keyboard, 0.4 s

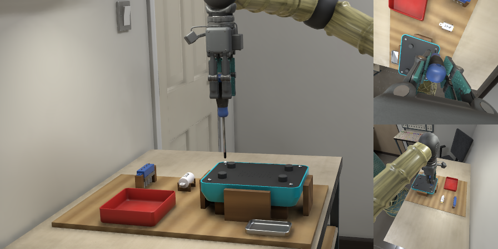R 76 217 1427, 0 100 -1, 29 1 96, 31. Base. Camera 1339, -1 20 98, 100 4 0

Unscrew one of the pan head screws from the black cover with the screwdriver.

> r1 s1 e46 x31
